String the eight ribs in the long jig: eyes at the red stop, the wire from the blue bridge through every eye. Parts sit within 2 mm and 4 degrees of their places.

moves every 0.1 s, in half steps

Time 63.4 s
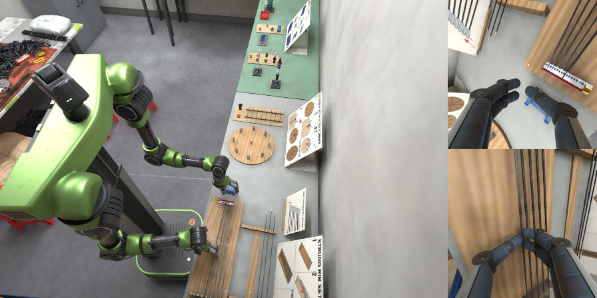C556 R479834318549587489585450483000t500492646i512508647m488508647e381768312 L506821394554584491416552482008t500513645i512488646m488488646e407771425

R497504501
hold
hold
hold
Rt500502499i500498499m500498499
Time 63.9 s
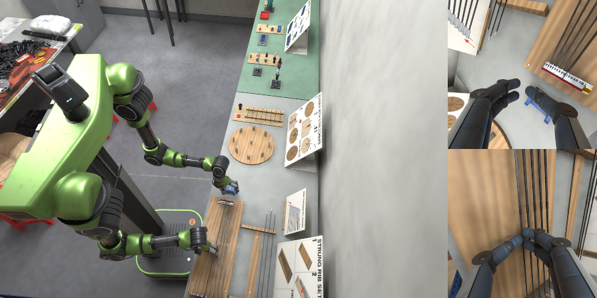C556 R479834319549587489585450483000t500492646i512508647m488508647e381768312 L506821394554584491416552482008t500513645i512488646m488488646e407771425

Rt500499500i500499500m500499500
Rt500498500i500502500m500502500
Rt500498500i500503500m500503500
Rt500497500i500505500m500505500
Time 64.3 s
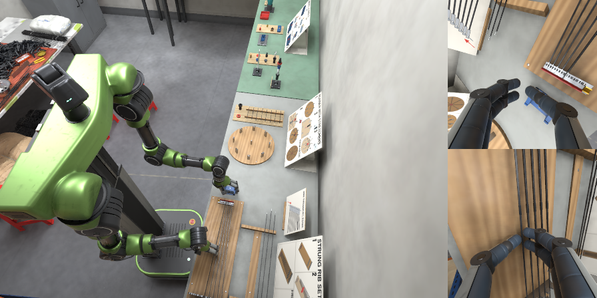C556 R479834319549587489585450483003t500489646i512510647m488510647e381768312 L506821394554584491416552482008t500513645i512488646m488488646e407771425

Rt500497500
Rt500497500i500502500
hold
hold
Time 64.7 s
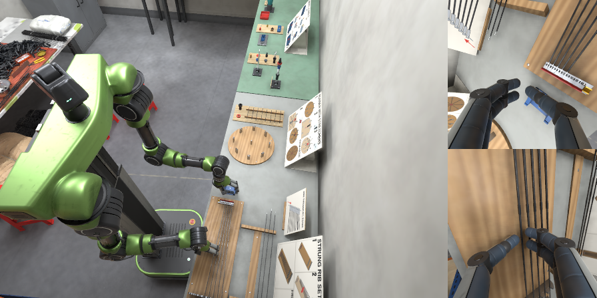C556 R479834319549586489585450483009t500486646i512513647m488513647e381768312 L506821394554584491416552482008t500513645i512488646m488488646e407771425

R498498499
R496494499
R496490501
R494480500
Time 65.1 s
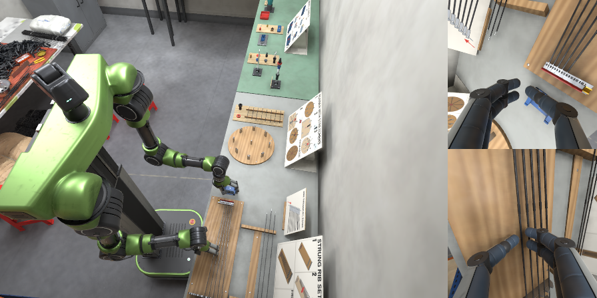C556 R479834319549586489585450483010t500486646i512513647m488513647e381768312 L506821394554584491416552482008t500513645i512488646m488488646e407771425

R493466502
R511462497
R547468490m500500499
R589480478
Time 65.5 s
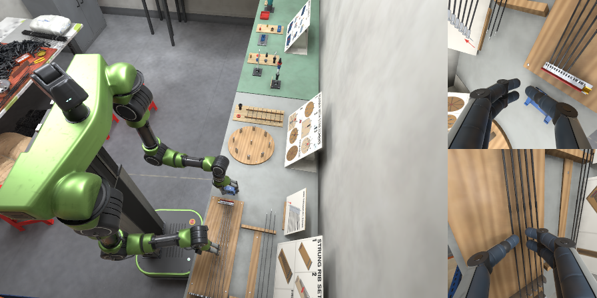C556 R482828318549586490585450483010t500486646i512513647m488513647e382768312 L505821394554584491417552482008t500513645i512488646m488488646e407771425

R620492471
R639498466
R644500464
R644500464
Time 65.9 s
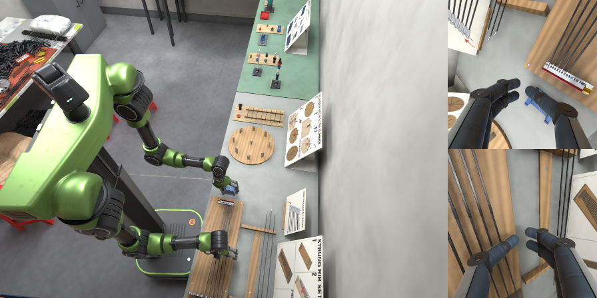C556 R505828312549587490585450483010t500486646i512513647m488513646e403771314 L506821394554584491416552482008t500513645i512488646m488488646e407771425

R642498463
R634500467
R621502469
R593506477500500500500
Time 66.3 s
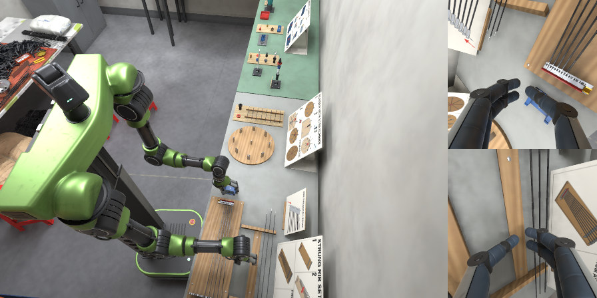C556 R527829306549587490585450483010t500486646i512513647m488513646e426769314 L506821394554584491416552482008t500513645i512488646m488488646e407771425

R562512484
R532514491
hold
R503504499
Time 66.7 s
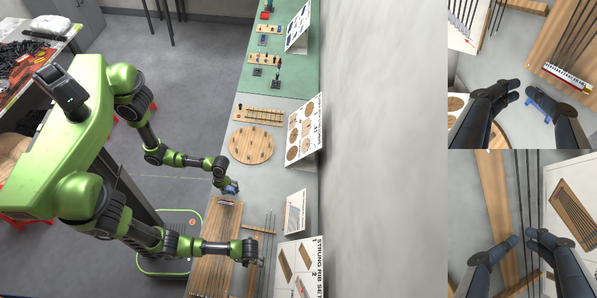C556 R533831305549587490585450483010t500486646i512513647m488513646e434767313 L506821394554584491416552482008t500513645i512488646m488488646e407771425

R500498500
hold
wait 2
R501506492
R505516485
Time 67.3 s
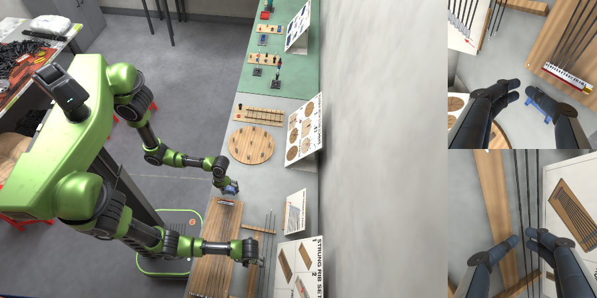C556 R533831304549587490585450483010t500486646i512513647m488513646e435767313 L506821394554584491416552482008t500513645i512488646m488488646e407771425

R509526480
R512528481
R511526485
R509520490
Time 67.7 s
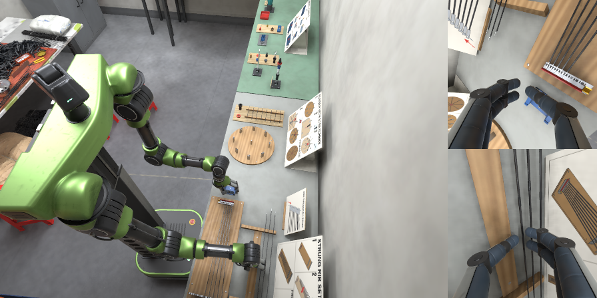C556 R535836301549587490585450483010t500486646i512513647m488513646e437766312 L506821394554584491416552482008t500513645i512488646m488488646e407771425

R505512497
hold
hold
hold
Rt500505500i500495500m500497501
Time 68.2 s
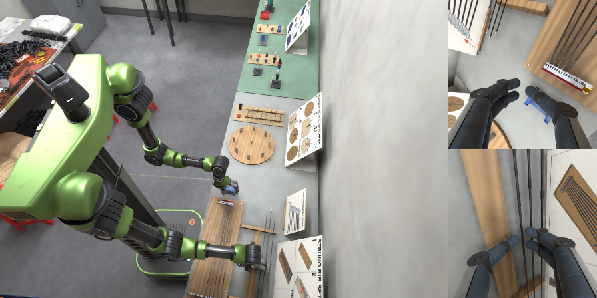C556 R536837301549587490585450483010t500486646i512513647m488513646e439766311 L506821394554584491416552482008t500513645i512488646m488488646e407771425

Rt500506500m500496501
Rt500506500i500494500m500495500
Rt500506500i500494500m500494500
Rt500502499i500498499m500498499
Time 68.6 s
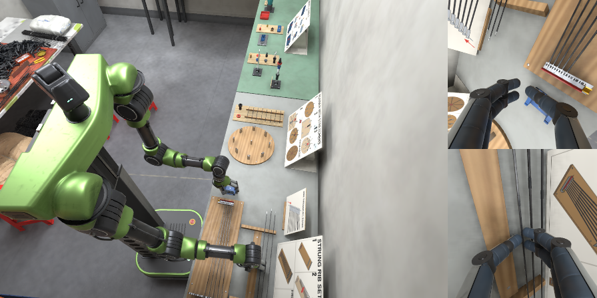C556 R536837301549587490585450483001t500491646i512509648m488509647e439766311 L506821394554584491416552482008t500513645i512488646m488488646e407771425

Rt500505497i500496498m500497498
R498500499m500497498
Rt500506497i500495498m500496498
Rt500506498m500496499
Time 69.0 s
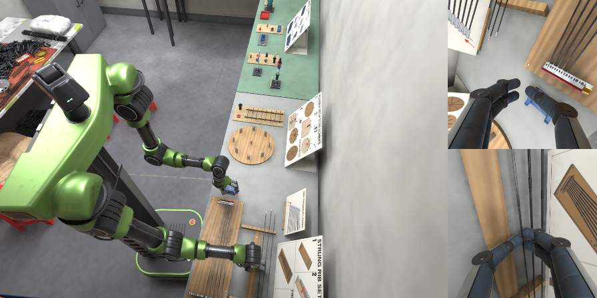C556 R536837301549587490585450483000t500492645i512508647m488509646e439766311 L506821394554584491416552482008t500513645i512488646m488488646e407771425

hold
hold
R497480501
R495462503
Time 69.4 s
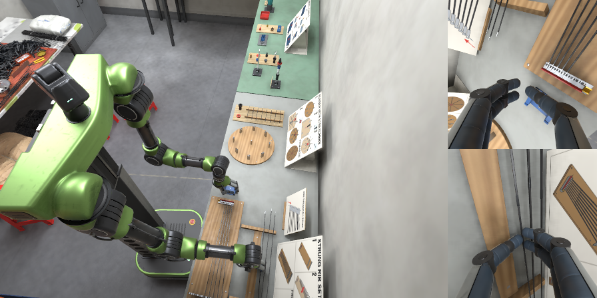C556 R536836301549587490585450483000t500492646i512508647m488509647e438766311 L506821394554584491416552482008t500513645i512488646m488488646e407771425

R474446509
R449444515
R412458525500502500500
R383476532
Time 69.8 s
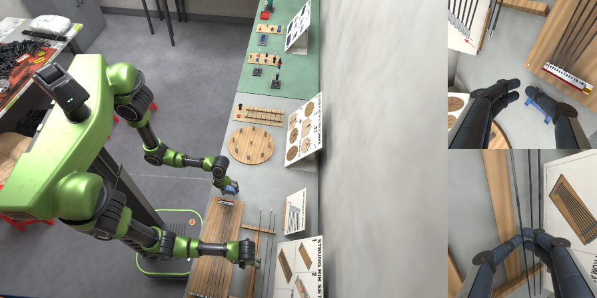C556 R527828303549587489585450483000t500492646i512508647m488509647e431768313 L506821394554584491416552482008t500513645i512488646m488488646e407771425

R363492536500504500500
R356498538
R356500538500504500500
R358500539
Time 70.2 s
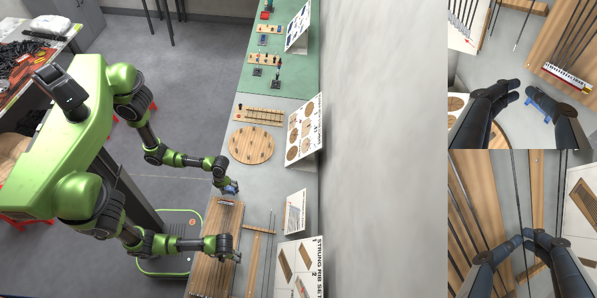C556 R504828310549587488585450481000t500492646i512508647m488509647e408771314 L506821394554584491416552482008t500513645i512488646m488488646e407771425

R360500539
R362500538502502501500
R374500533
R390502528502502501500
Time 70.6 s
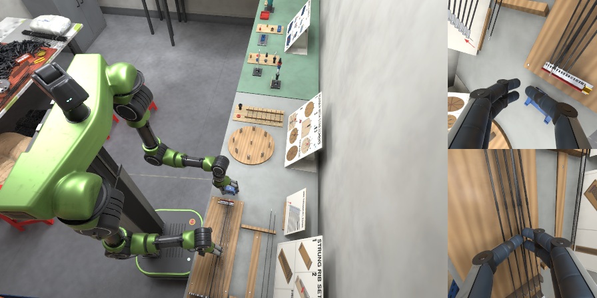C556 R482828316548587488584450480000t500492646i512508647m488509647e386769313 L506821394554584491416552482008t500513645i512488646m488488646e407771425

R422508519500502500500
R450514511
R477514507
R489508503
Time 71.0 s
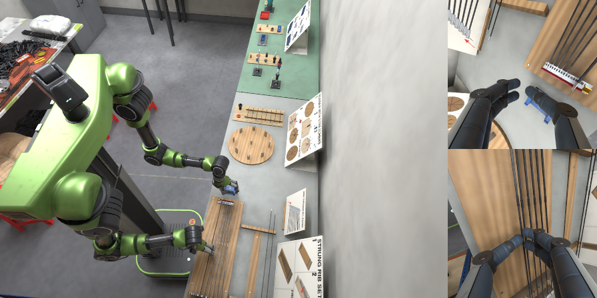C556 R474830318548587488584450479000t500492646i512508647m488509647e377766311 L506821394554584491416552482008t500513645i512488646m488488646e407771425

hold
hold
hold
R501502496500502500500
R502506492500504500500
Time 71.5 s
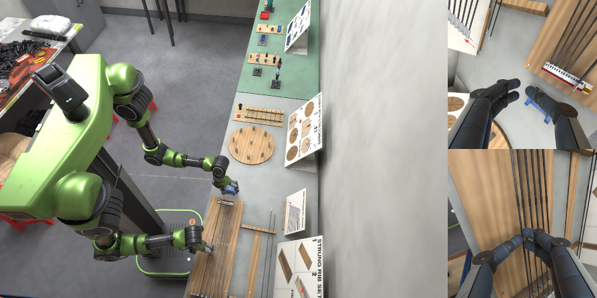C556 R474830318548587488584450479000t500492646i512508647m488509647e376766311 L506821394554584491416552482008t500513645i512488646m488488646e407771425

R503508490
R503508490500504500500
hold
R501502496
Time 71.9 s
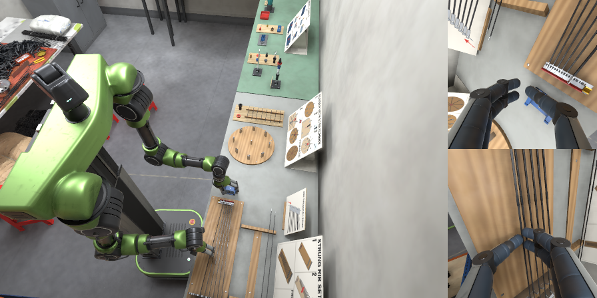C556 R475831317548587487584450477000t500492646i512508647m488509647e377767312 L506821394554584491416552482008t500513645i512488646m488488646e407771425

hold
R498500499
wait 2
R498504499
R496510499
R496516499
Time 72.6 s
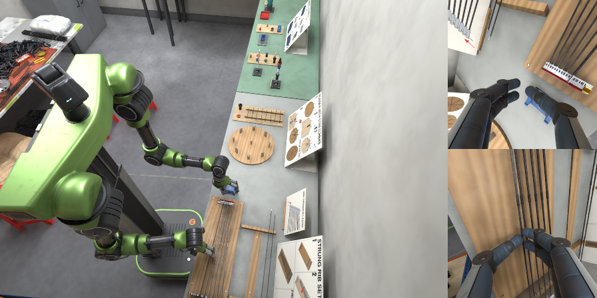C556 R475832316548587487584450477000t500492646i512508647m488509647e377767312 L506821394554584491416552482008t500513645i512488646m488488646e407771425

R496516499
hold
R498504499
hold
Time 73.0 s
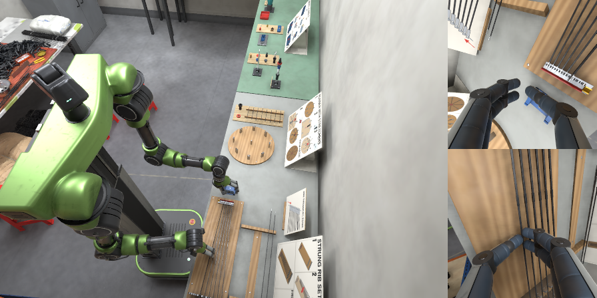C556 R474834316548587487584450477000t500492646i512508647m488509647e377767312 L506821394554584491416552482008t500513645i512488646m488488646e407771425

hold
Rt500502499i500497499m500498499
Rt500499500i500499500m500499500
R497500501t500498500i500502500m500502500
Rt500497500i500503500m500503500
Rt500496500i500504500m500504500
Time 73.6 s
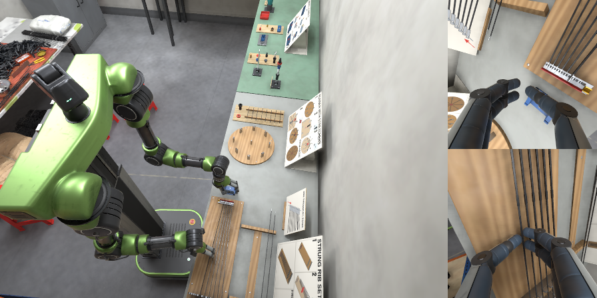C556 R474835316548587487584450477003t500490646i512510647m488510647e377767312 L506821394554584491416552482008t500513645i512488646m488488646e407771425

Ri500504500m500504500
Rt500497500i500502500m500502500
hold
Rm500499500
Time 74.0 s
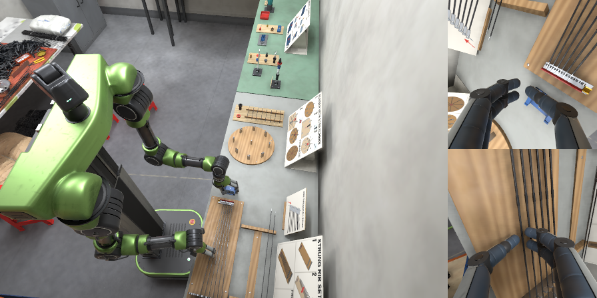C556 R474835316548587487584450477009t500486646i512512647m488513647e377767312 L506821394554584491416552482008t500513645i512488646m488488646e407771425

R498498499
R497494501
R496490501
R496480501
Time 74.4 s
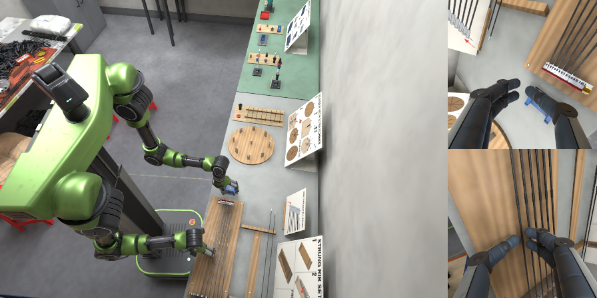C556 R474834316548587487584450477009t500486646i512512647m488513647e377767312 L506821394554584491416552482008t500513645i512488646m488488646e407771425

R494466500
R513460498
R544466493
R586480487
